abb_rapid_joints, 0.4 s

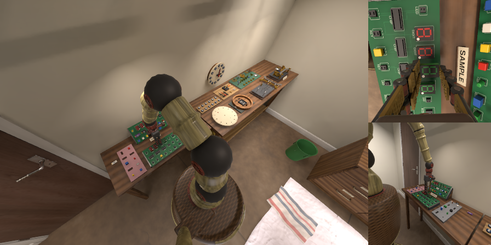R joints -2 13 43 97 0 27 -87, 520 16 88, 0 0 -100, 100 -2 0, 35. Torso joints 276. Base. Camera 34 144 959, 45 -38 -81, -64 -77 0
MoveAbsJ [-1.7,12.7,43.4,96.6,0.4,26.8,-87.3], vmax, fine, tool0;
g_MoveTo 34.5;
Set_torso [276.4];
Set_base [0.0,0.0,0.0];

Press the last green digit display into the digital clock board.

MoveAbsJ [0.6,13.4,44.6,97.0,0.3,24.6,-90.0], vmax, fine, tool0;
g_MoveTo 24.9;
Set_base [0.0,-0.2,0.0];
